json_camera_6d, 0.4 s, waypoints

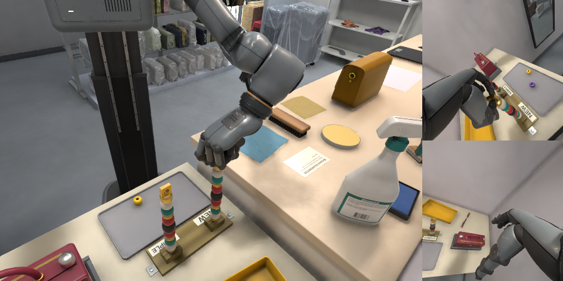R -325 -187 311, -4 79 61, 24 60 -76, 96, tips 17 -13 122, 29 106 123, 6 107 125, -18 107 121. L 16 49 560, -5 78 62, 86 -28 42, 1, tips 17 -32 107, 25 -55 109, 6 -45 64, -14 -43 56. Base. Camera 606, 4 -79 -61
{"right": {"position": [-0.325, -0.187, 0.311], "rotation": [0.969, -0.116, 0.217, 0.243, 0.602, -0.761], "gripper": 0.096, "thumb": [0.017, -0.013, 0.122], "index": [0.029, 0.106, 0.123], "middle": [0.006, 0.107, 0.125], "ring": [-0.018, 0.107, 0.121]}, "left": {"position": [0.016, 0.049, 0.560], "rotation": [-0.504, -0.554, 0.663, 0.862, -0.280, 0.422], "gripper": 0.001, "thumb": [0.017, -0.032, 0.107], "index": [0.025, -0.055, 0.109], "middle": [0.006, -0.045, 0.064], "ring": [-0.014, -0.043, 0.056]}, "base": [0.000, 0.000, 0.000]}

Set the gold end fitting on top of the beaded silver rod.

{"right": {"position": [-0.325, -0.187, 0.310], "rotation": [0.969, -0.116, 0.217, 0.242, 0.602, -0.761], "gripper": 0.096, "thumb": [0.017, -0.013, 0.122], "index": [0.029, 0.106, 0.124], "middle": [0.006, 0.107, 0.125], "ring": [-0.018, 0.107, 0.121]}, "left": {"position": [0.015, 0.049, 0.559], "rotation": [-0.504, -0.553, 0.663, 0.862, -0.280, 0.422], "gripper": 0.016, "thumb": [0.017, -0.023, 0.107], "index": [0.026, -0.068, 0.109], "middle": [0.006, -0.043, 0.071], "ring": [-0.014, -0.042, 0.061]}, "base": [0.000, 0.000, 0.000]}
